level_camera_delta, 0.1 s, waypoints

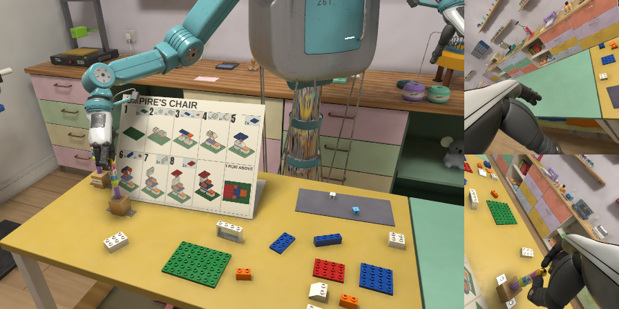R -320 433 732, -1 100 0, 9 0 -100, 9, tips 18 30 106, 18 65 107, 6 43 74. L 558 230 862, 0 100 0, -32 0 95, 96, tips 15 12 123, 21 -106 124, 4 -106 125. Base. Camera 580, -1 49 87, 100 2 0

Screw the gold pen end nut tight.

R500498499500458499501t500500500i500500500m500500500 L500500500 B500500500
